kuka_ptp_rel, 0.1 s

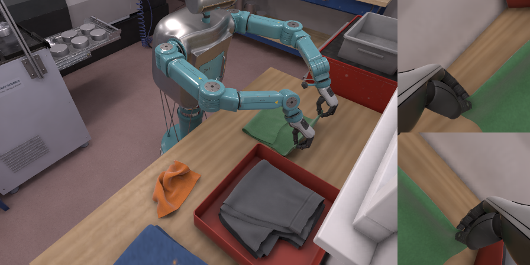R joints 100 18 -90 63 65 -63 46, 700 -104 83, -6 0 -100, 99 10 -6, 0, tips 15 43 123, 20 57 125, 4 55 124. L joints 102 22 -94 65 67 -61 48, 702 132 83, -5 0 -100, -100 5 5, 0, tips 13 -41 123, 17 -56 125, 4 -55 124. Torso joints 209. Base. Camera 817 -874 867, -44 51 -74, 76 65 0

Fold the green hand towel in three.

R: PTP_REL {A1 0.67, A2 1.66, A3 0.10, A4 4.12, A5 -1.05, A6 -1.23, A7 2.37}
L: PTP_REL {A1 0.78, A2 1.94, A3 0.04, A4 4.38, A5 -1.32, A6 -0.80, A7 2.62}
